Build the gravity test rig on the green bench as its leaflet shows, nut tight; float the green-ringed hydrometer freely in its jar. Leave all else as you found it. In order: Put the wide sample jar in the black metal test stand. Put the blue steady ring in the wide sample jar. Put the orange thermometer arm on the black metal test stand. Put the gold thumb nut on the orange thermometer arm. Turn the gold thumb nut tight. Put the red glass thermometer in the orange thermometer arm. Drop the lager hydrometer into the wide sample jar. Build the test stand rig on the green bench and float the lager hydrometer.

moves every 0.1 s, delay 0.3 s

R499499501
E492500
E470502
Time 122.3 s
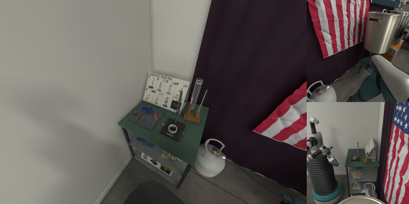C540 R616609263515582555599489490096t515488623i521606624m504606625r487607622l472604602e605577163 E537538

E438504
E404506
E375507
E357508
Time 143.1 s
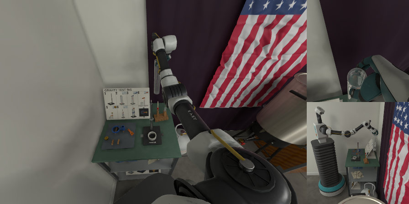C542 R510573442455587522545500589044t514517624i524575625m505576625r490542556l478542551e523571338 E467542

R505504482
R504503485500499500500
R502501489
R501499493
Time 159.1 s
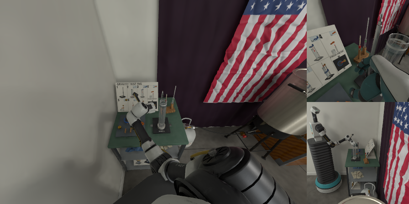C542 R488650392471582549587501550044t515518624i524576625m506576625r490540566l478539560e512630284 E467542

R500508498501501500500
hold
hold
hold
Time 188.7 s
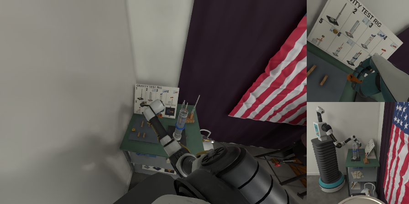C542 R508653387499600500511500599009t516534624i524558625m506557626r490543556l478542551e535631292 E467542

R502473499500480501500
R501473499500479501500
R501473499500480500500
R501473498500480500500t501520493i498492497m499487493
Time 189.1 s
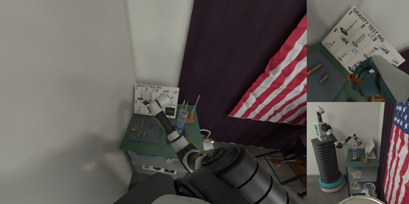C542 R509644387500600500485500599009t516534624i524558625m506557626r490543556l478542551e545628297 E467542

R501472497500480500500
R501472497499480500500
R501472496499480500500
R501472496500480500500
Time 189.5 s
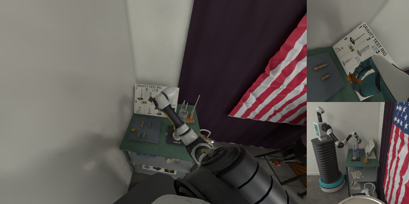C542 R510634386500600500458500591009t516534624i523558625m506557626r490543556l478542551e556621303 E467542

R502472495500480500500
R502471494500480500500
R502471493499480500500
R503472492499480500500
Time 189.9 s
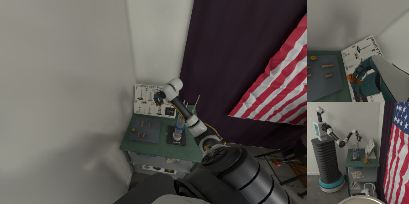C542 R510623385501600500433501575009t516534624i523558625m506556625r490543556l478542551e566612309 E467542

R504471492500480500500
R505471491500480501500
R505471490500480501500
R506473490500481501500
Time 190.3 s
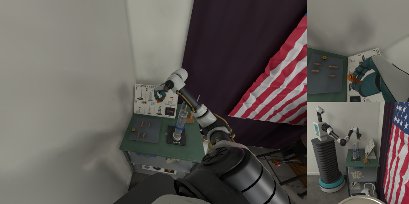C542 R512610382501600500413501550009t516534624i523558625m506556625r490543556l478542551e573601314 E467542

R506474490500482501500
R505479492499485501500
R503485494500490501500
R501492496500495501500
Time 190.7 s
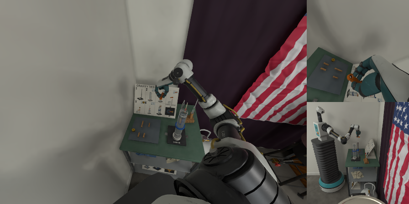C542 R515600378500600500403500525009t516534624i523558625m506556625r490543556l478542551e579591318 E467542

R500495497500498500500
hold
hold
hold
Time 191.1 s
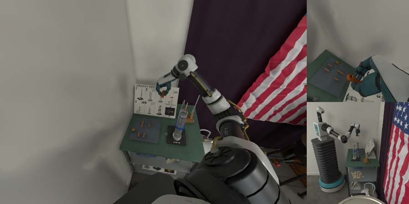C542 R515598377499600500402499518009t516534624i523558625m506556625r490543556l478542551e580587318 E467542

hold
hold
R498499500
hold
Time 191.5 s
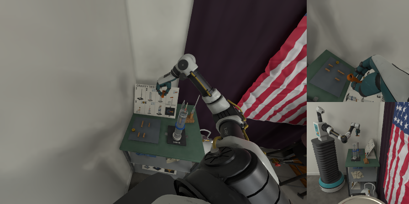C542 R515597377500600500402500518009t516534624i523558625m506556625r490543556l478542551e580588319 E467542

hold
Rt500520493i499493498m499487493
hold
hold
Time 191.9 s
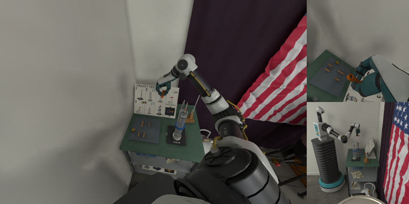C542 R515598377500600500402500518009t516534624i523558625m506556625r490543556l478542551e579588319 E467542

B500500495
B499500481
B498499463
B498499449
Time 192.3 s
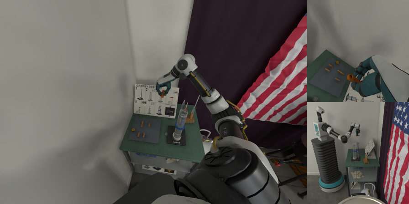C542 R515598377500600500402500518009t516534624i523558625m506556625r490543556l478542551e579588319 E467542

B498499443
B498499446
B498499459
B499499477
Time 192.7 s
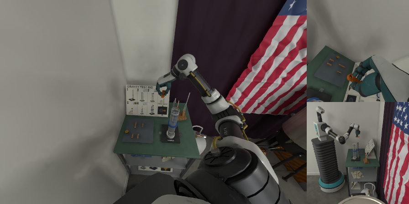C542 R515598377500600500402500518009t516534624i523558625m506556625r490543556l478542551e579588319 E467542

hold
hold
hold
hold
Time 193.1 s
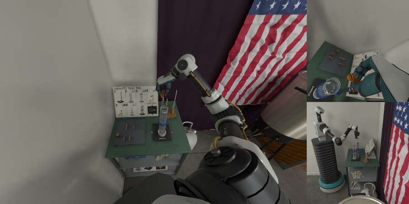C542 R515597377499600500402499518009t516534624i523558625m506556625r490543556l478542551e579588319 E467542

hold
R501498498500498500500
R502499498500495499500
R504499498500490499500
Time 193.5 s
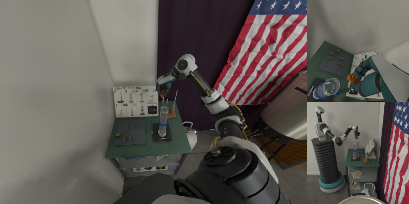C542 R515598377500600500402500518009t516534624i523558625m506556625r490543556l478542551e579588319 E467542

R505500498500486500500
R506503498500486500500
R505508498500488500500
R502511498
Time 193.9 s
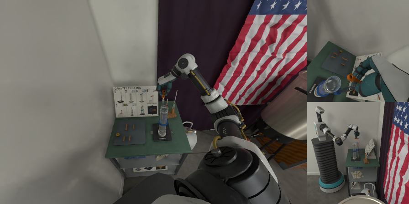C542 R517598377500600500400500505009t516534624i523558625m506556625r490543556l478542551e578588320 E467542

R500512498500498500500
R500507498
hold
R499498499t499519493m499486492
